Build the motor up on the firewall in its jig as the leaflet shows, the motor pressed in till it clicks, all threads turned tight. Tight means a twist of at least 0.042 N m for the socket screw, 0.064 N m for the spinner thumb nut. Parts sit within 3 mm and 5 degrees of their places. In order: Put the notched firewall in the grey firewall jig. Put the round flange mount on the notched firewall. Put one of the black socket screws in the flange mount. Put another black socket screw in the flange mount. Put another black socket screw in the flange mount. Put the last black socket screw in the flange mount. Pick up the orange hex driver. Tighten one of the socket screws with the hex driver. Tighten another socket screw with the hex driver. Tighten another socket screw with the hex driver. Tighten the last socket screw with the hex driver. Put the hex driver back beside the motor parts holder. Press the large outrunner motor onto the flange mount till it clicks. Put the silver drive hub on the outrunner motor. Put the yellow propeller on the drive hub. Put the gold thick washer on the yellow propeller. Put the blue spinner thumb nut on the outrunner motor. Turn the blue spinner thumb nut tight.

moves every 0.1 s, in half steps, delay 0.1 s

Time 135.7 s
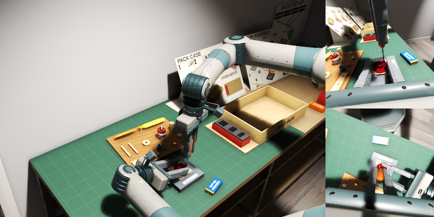C534 R531682445501600500425501433017e577614516 L527699446570537561566500425045e539672344

R500502500502646501500
R500502500502640501500
R500502500502604501500
R500502500502564501500
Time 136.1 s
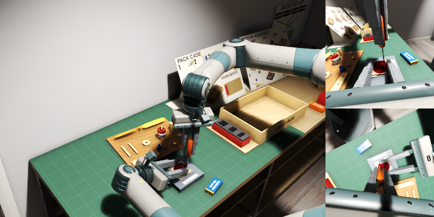C534 R531682445501600500400501502017e578617515 L527699446570537561566500425045e539672344

hold
hold
hold
hold
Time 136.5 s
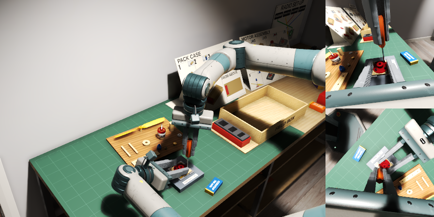C534 R531682445501600500402501521017e578618515 L527699446570537561566500425045e539672344

R502498501
R502494501
R502490501
R502486501502492501500
R501486498500456500500
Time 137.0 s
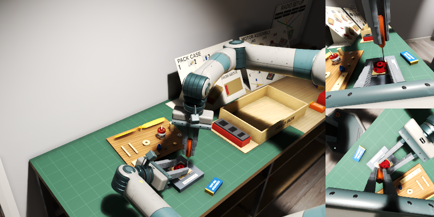C534 R531681445501600500402501521017e578617516 L527699446570537561566500425045e539673344

R502490497500416500500
R502494497500382500500
R501496498500364500500
R501498498500358500500
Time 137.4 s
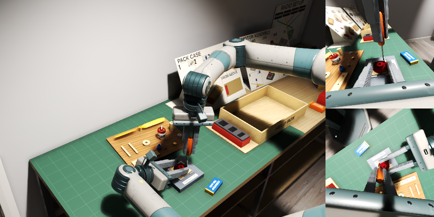C534 R531680445500600500402500480017e577615516 L527699446570537561566500425045e539673344

R501498498500356500500
R501498498498356499500e496478502
R501498498498356499500
R501498498500354500500
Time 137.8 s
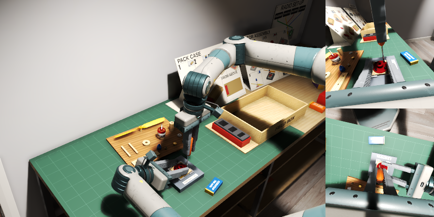C534 R531680445501600500443500418017e577612516 L527699446570537561566500425045e539673344

R501498498499354502500
R501498498499354502500
R503498499499362502500
R503500499500398500500
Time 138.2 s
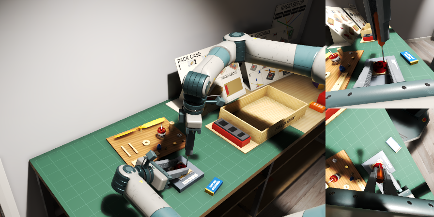C534 R531680445500600500516500401017e577609516 L527699446570537561566500425045e539673344

R504504498500438500500
R504506498
R501508498
R501508498
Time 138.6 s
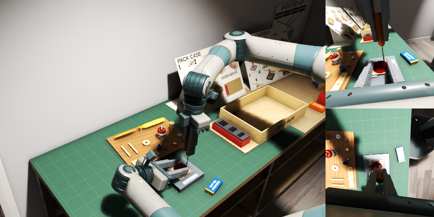C534 R531681445500600500549500413017e577609516 L527699446570537561566500425045e539673344

R501508498
hold
R501506498500508500500
R501506498500544500500
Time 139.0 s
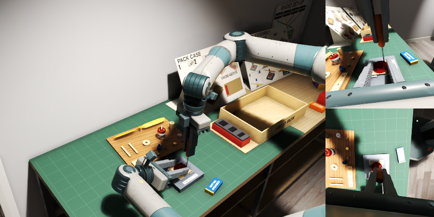C534 R531681445500600500550500413017e576609516 L527699446570537561566500425045e539673344

R501506498500586500500
R501506498500622500500e503516499
R501506498500638500500
R501506498500646500500
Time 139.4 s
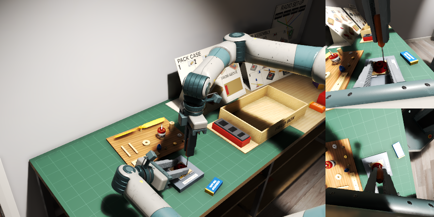C534 R531681445500600500510500401017e577611516 L527699446570537561566500425045e539673344

R501506498500648500500
R501506498500650500500
R501506498500650500500
R501506498500650500500
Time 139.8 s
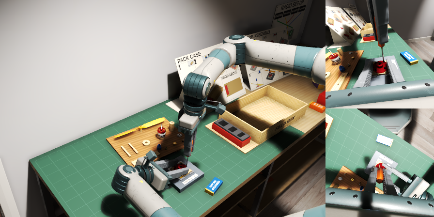C534 R531681445500600500438500421017e577614516 L527699446570537561566500425045e539673344

R501506498500648500500
R501506498500648500500e506522499
R502506497500650500500
R502506497500650500500
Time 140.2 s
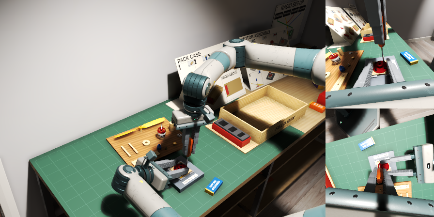C534 R531681445501600501401501487017e577617515 L527699446570537561566500425045e539672344

R502506497500650500500
R502506497499650502500
R501506498499650502500
R501506498499650502500
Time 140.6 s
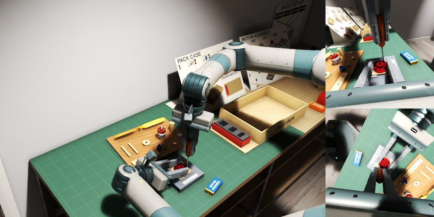C534 R531681445501600501427500568017e578620515 L527699446570537561566500425045e539672344

R501506498499650502500
R501506498499650502500e508528498
R502506497499650502500
R501506496500648500500
